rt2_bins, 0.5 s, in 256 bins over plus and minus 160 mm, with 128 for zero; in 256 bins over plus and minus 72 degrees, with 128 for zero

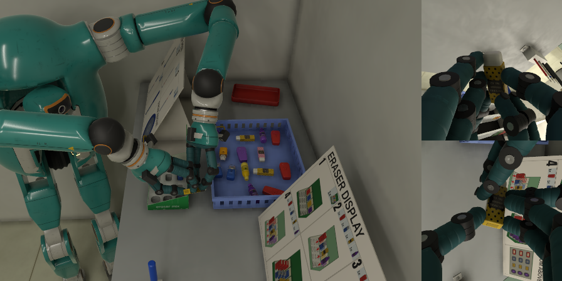R 525 258 191, 14 63 -77, 31 71 64, 15, tips 0 -14 145, 12 20 147, -12 17 146. L 513 294 177, 47 -33 -82, 87 29 39, 14, tips 0 18 143, 12 -15 156, -12 -11 156. Base. Camera 1104 35 862, -68 34 -65, 43 90 2

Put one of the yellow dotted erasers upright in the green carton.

0 128 128 128 128 128 128 254 128 128 128 128 128 128 128 128 128 128 128 128 128 128 128 217 128 136 130 128 127 128 128 126 129 128 128 128
